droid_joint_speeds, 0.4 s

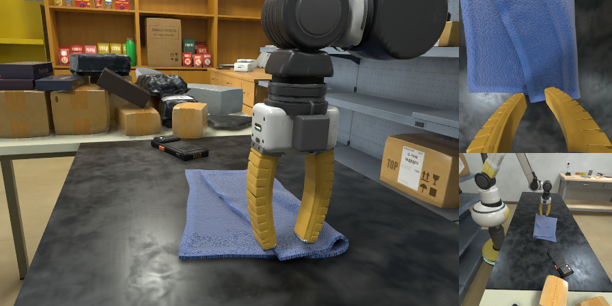R joints 4 38 153 1 90 -94, 519 -28 25, 0 1 -100, -100 -1 0, 34. Torso joints 41. Camera 702 319 248, -28 -92 -28, -96 29 2

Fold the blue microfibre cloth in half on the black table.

[0.01, 0.09, 0.09, 0.00, 0.00, -0.01, 0.69, 0.000]
